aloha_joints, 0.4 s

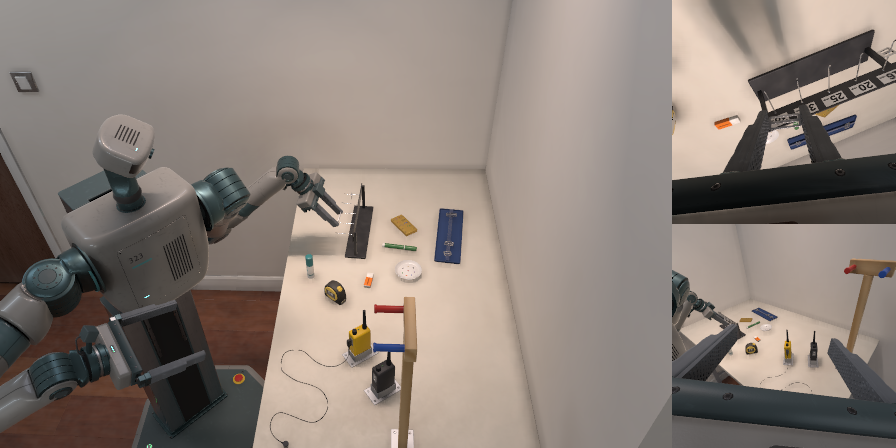R joints 70 70 -52 143 -59 35 -7, 389 -90 1274, 10 96 -27, 97 -16 -20, 128. L joints -38 4 89 140 53 -95 -21, 62 637 930, 36 43 -83, -51 84 21, 43. Torso joints 764. Base. Camera 1192 -345 2249, -56 49 -67, 68 73 -4
[-0.666, 0.078, 1.561, 2.442, 0.925, -1.665, -0.370, 0.34, 1.228, 1.219, -0.906, 2.502, -1.030, 0.604, -0.119, 1.00, 0.764, 0.000, 0.000, 0.000]

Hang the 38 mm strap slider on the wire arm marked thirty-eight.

[-0.619, -0.045, 1.584, 2.369, 0.989, -1.642, -0.348, 0.29, 1.227, 1.220, -0.906, 2.502, -1.031, 0.603, -0.120, 1.00, 0.765, 0.000, 0.000, 0.000]
